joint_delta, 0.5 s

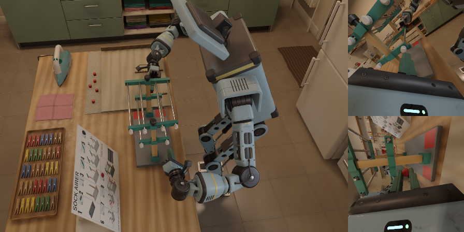R joints 79 58 -75 119 -57 25 16, 433 -70 134, 14 94 -30, 18 -32 -93, 17. L joints 17 48 19 98 -45 92 -129, 378 360 155, 10 -99 -8, -64 -1 -77, 0. Torso joints 418. Base. Camera 477 1202 1384, -9 -65 -76, -99 11 2

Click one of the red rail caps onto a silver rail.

R233501676566780480157483 L501501500500501500501500 B500500500
